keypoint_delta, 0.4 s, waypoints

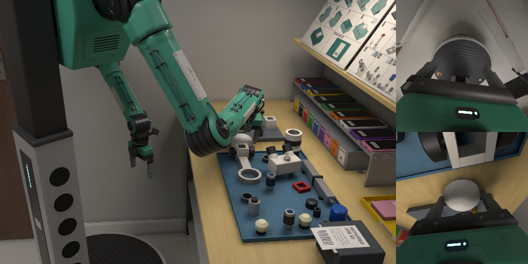R 178 666 1335, -5 95 30, -99 -2 -10, 88. L -221 842 1399, 0 100 0, 68 0 -73, 110. Base. Camera 1494, 1 43 90, 100 -2 0

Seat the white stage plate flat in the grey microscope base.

R497474502491501498511502499 L500500500500500500500500500 B500500500
